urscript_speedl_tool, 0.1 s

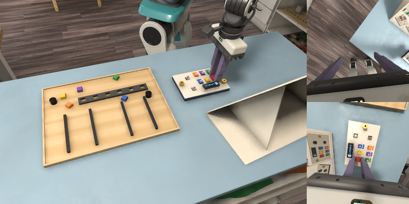R 231 516 568, 0 100 0, -32 0 95, 22. L 519 319 902, 0 100 0, -41 0 -91, 128. Base. Camera 552, 2 76 65, 100 -3 0

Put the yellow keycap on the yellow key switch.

speedl(in_tool([0.001, -0.003, -0.015, 0.00, 0.00, 0.00]), a=5) # right
rq_move(210) # right
speedl(in_tool([0.000, 0.000, 0.000, 0.00, 0.00, 0.00]), a=5) # left
rq_move(0) # left
set_base([0.000, 0.000, 0.00])
